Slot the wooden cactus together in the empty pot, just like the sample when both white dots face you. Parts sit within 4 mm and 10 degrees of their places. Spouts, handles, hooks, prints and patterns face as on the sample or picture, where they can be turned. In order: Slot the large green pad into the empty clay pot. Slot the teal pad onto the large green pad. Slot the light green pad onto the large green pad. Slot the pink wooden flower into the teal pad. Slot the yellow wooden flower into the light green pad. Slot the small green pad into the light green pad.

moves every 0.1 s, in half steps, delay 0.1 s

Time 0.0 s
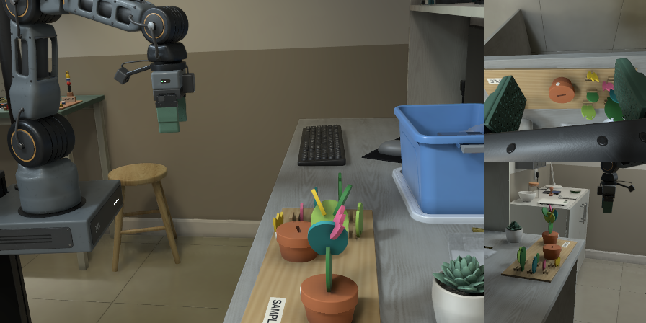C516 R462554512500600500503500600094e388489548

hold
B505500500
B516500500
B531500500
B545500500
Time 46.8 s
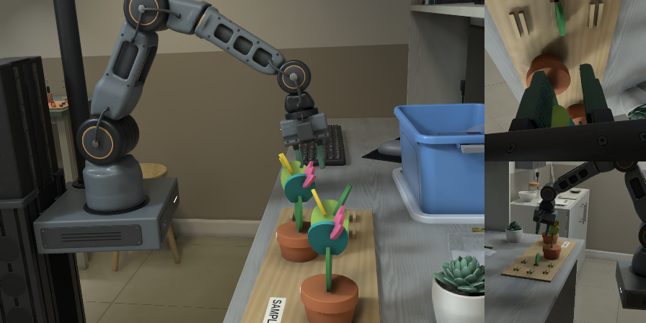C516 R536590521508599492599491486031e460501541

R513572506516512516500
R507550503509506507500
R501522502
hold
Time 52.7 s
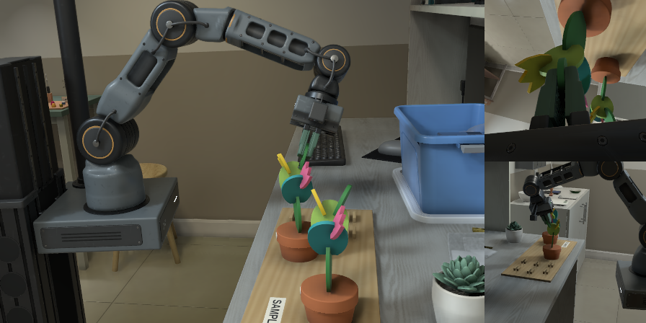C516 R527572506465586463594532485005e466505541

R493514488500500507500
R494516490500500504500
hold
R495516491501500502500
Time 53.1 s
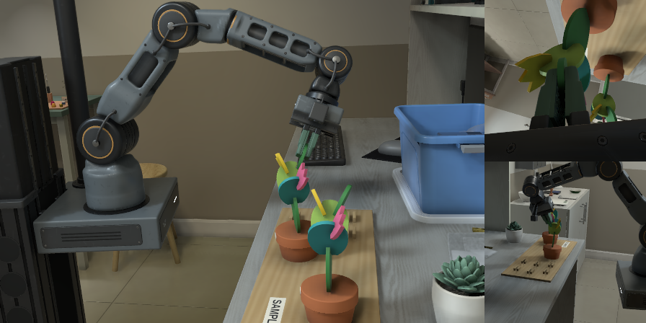C516 R526572505462584461593535485005e467506541

hold
hold
hold
R498508497
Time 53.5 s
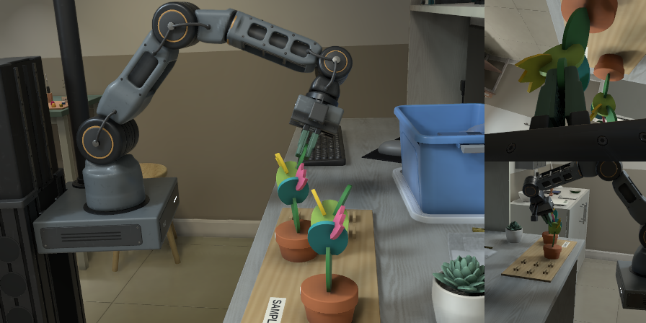C516 R526572505462584461593535485005e467506541

R499504498500500500500
R500502500
hold
hold
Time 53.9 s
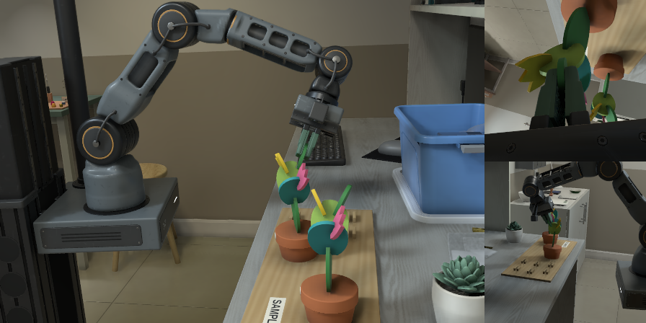C516 R526571505462584461593535485005e466505541

hold
hold
R496500500499496487500
R493498500499492475500
R493500500501492478500
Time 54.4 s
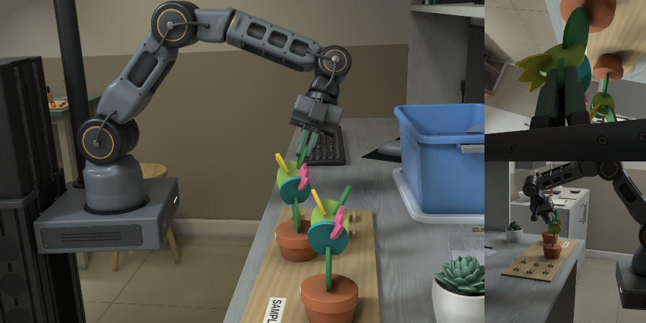C516 R526571506471587459596526488005e462502542

R498504497
R500508493501502506500
R498510492501504513500
R497514490502504515500
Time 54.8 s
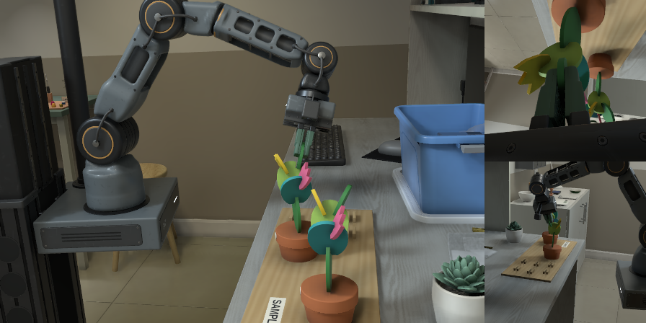C516 R525571505472587460596525489005e462502542

R497516490501506518500
R497516490502504515500
R497518490502502511500
hold
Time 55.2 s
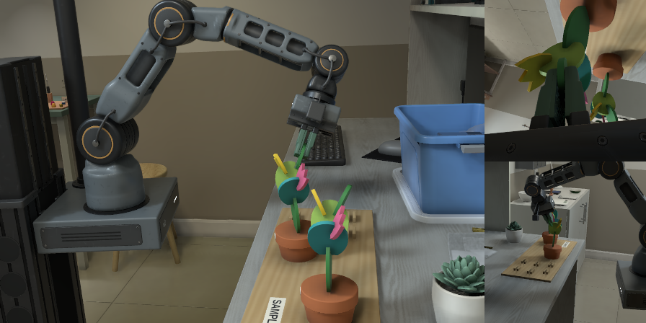C516 R525571505463584461593534487005e466505541

hold
hold
hold
R498510497
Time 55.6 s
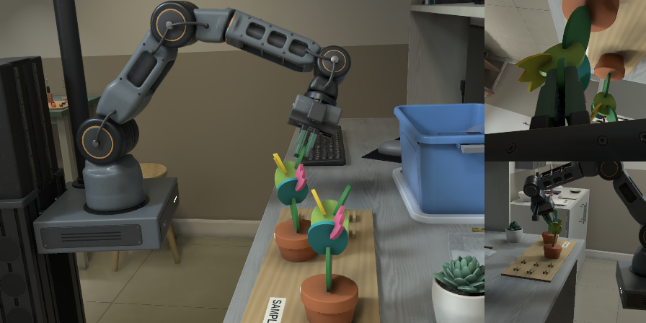C516 R525571505462584461593535486005e466505541

R500504500500500500500
R504504507497500499500
R508504514495500499500
R509506515495496496500
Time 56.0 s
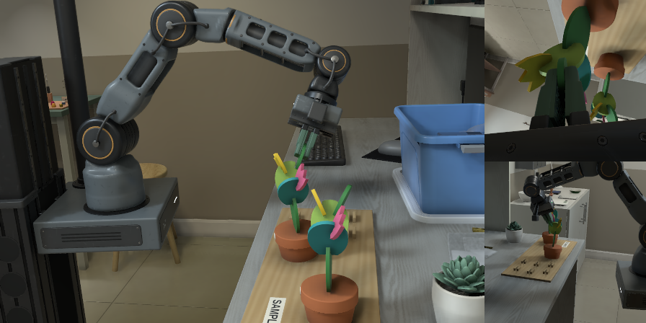C516 R526571506463583459593534485005e466505542

R506504515497490490500
R501502509496486481500
R498500504499484475500
R496498500500486477500
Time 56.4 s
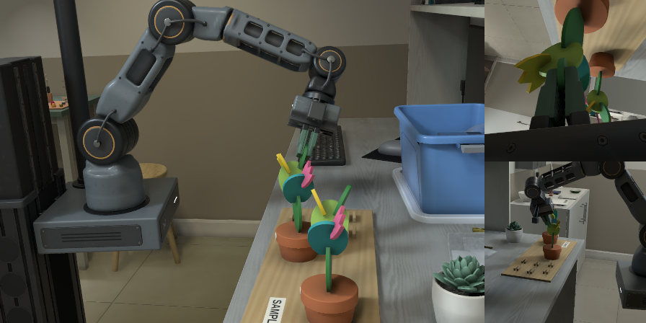C516 R527572508477586454597523493005e460501544

R496498500501488483500
R498500501501494490500
hold
hold
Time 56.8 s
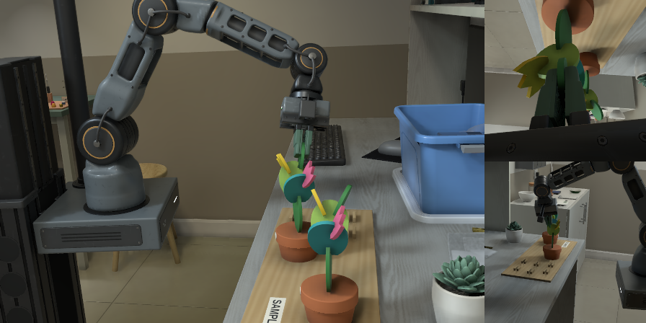C516 R526572508487588454599514499005e456498545

R497498499502492487500
R493498500502486476500
R489498497502484468500
R492500498502484468500
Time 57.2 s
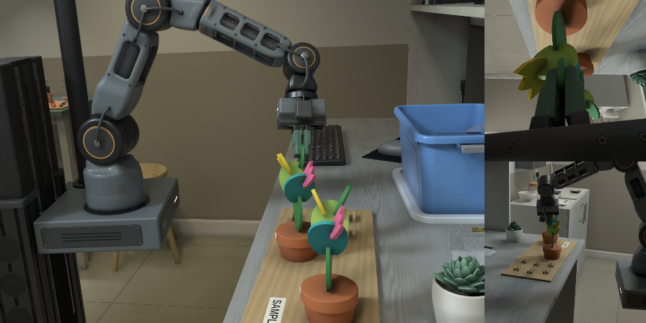C516 R525572508503589454600500507005e448494545

R497500499502490480500
R498500501500496493500
hold
hold
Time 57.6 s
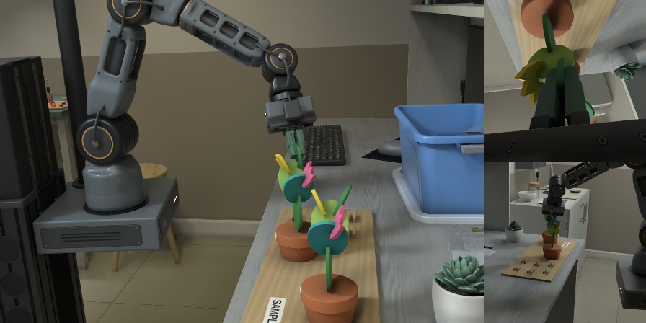C516 R524572508514588455599491512005e443492546

hold
hold
R498500497501502502500
R496502493501506506500
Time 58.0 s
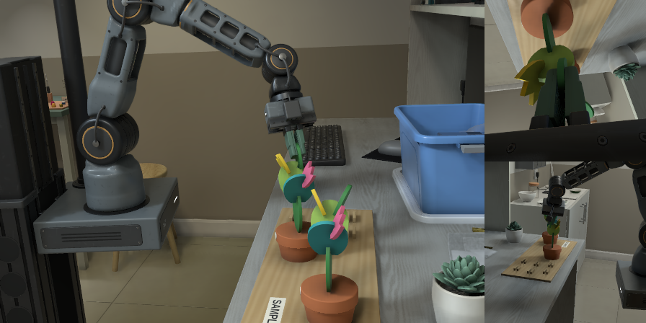C516 R524572508512589455599491510005e443492546

R498504492502510515500
R503504493503512524500
R503504493504514530500
R503504493503516528500
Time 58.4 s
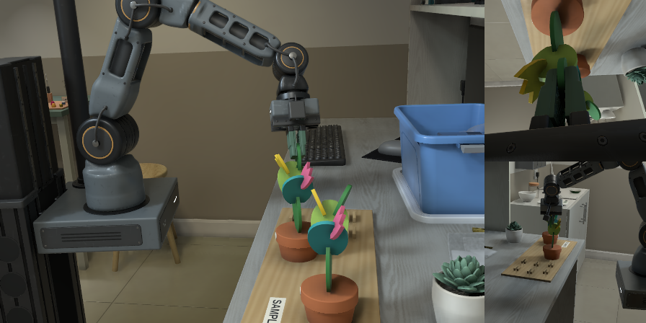C516 R524572506493590457600509501005e451495544

R500504496501510521500
R499504498
hold
hold
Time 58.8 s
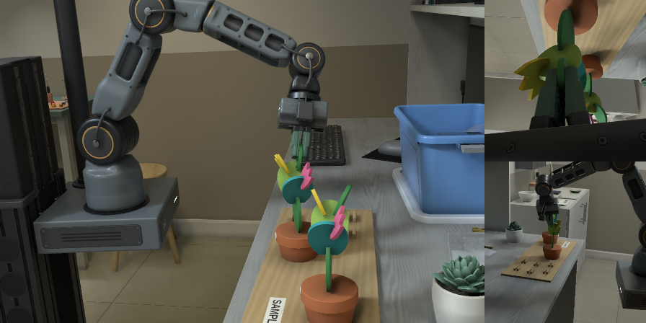C516 R524572506486589457599515498005e455498543

R501504497502504511500
R501504495502510522500
R502506492502510527500
R500506493502510522500
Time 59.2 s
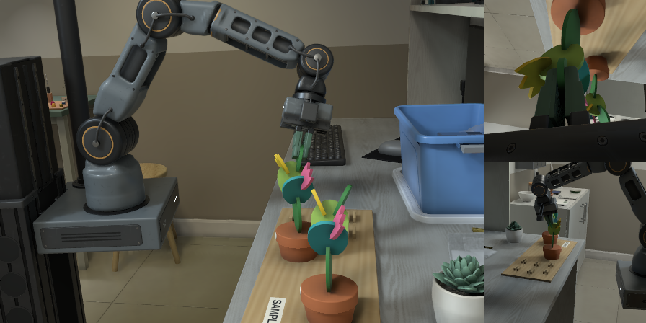C516 R525573505471587460595529493005e461501542

R499506494499508517500
R500504496497506511500
R501504497499504505500
hold
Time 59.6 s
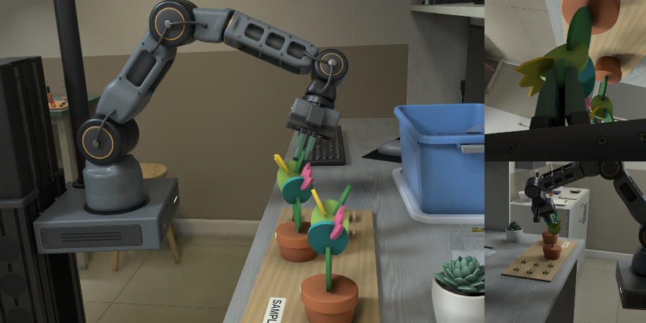C516 R525573505463584460593536489005e465505541

hold
hold
R503504505494500501500
R506506510490500503500
R507506512490500503500
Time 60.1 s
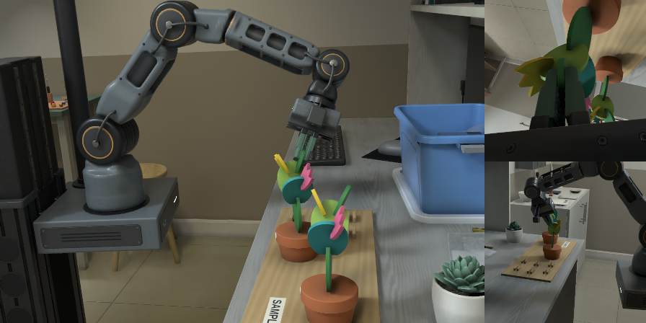C516 R525574506462582458592536487005e467506542

R505504509494500501510
R502502503497500499507
R501500502500500500512
hold
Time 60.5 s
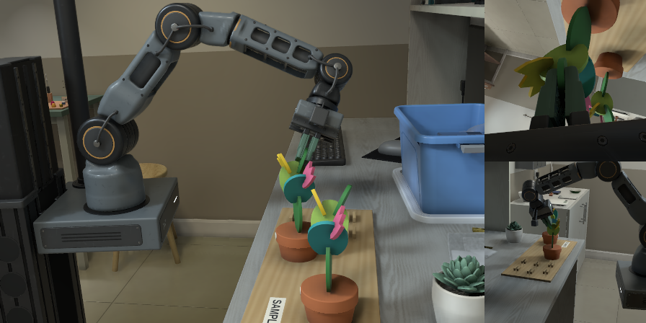C516 R526574507461581455592537486008e468506542

hold
hold
R501498502500500500503
R508482509
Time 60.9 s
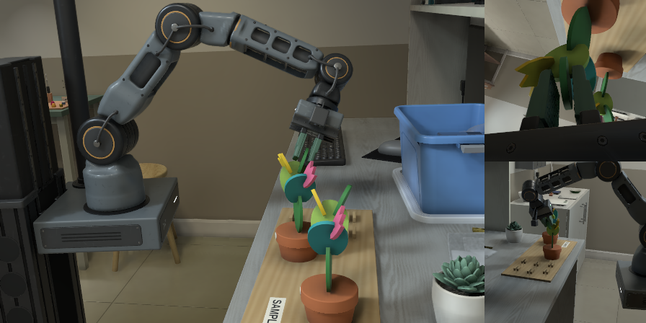C516 R526574507461581456592537486020e468506543

R517464520502500499540
R525452530506498494540
R527446530513498490540
R519448521519496484540
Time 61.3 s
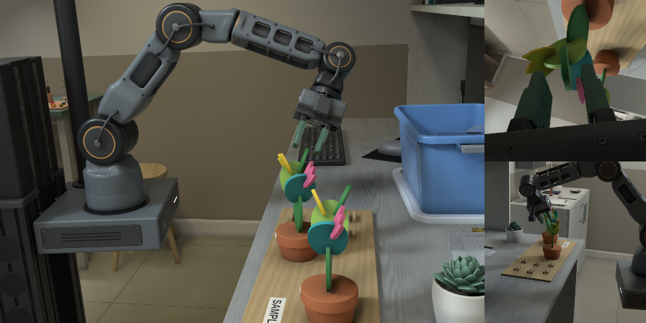C516 R530566512463583458593535488043e467506544

R510452508522496482540
R502458503520496483538
R504466502516496488500
R502480503
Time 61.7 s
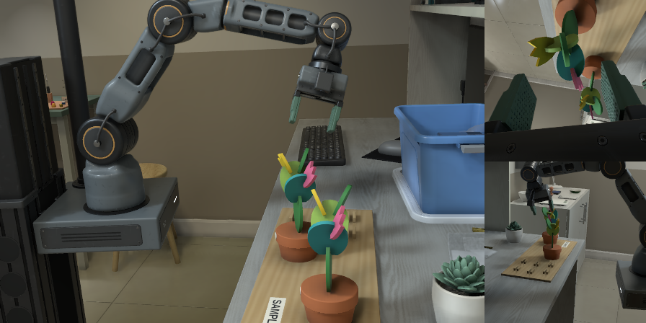C516 R532556514475592470597525495079e462502543

hold
hold
hold
hold
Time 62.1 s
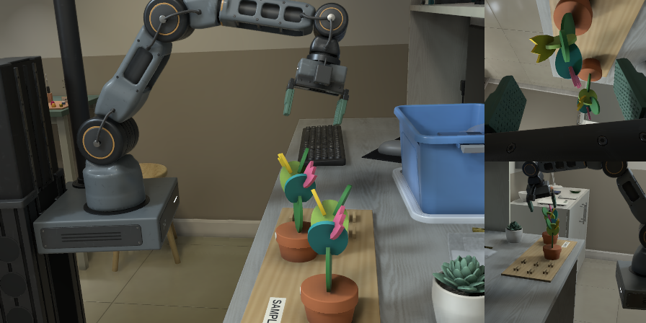C516 R532555514476593471597524496094e462502543

hold
hold
hold
hold
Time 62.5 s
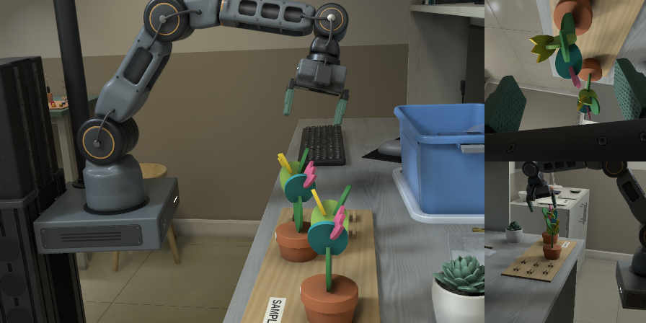C516 R532555514476593471597524496094e462502543

hold
hold
hold
hold
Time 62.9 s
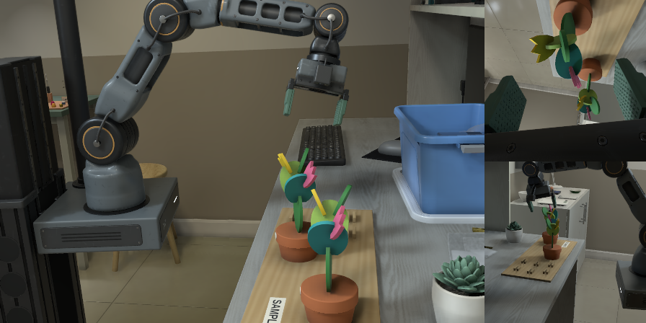C516 R532555514476593471597524496094e462502543

done
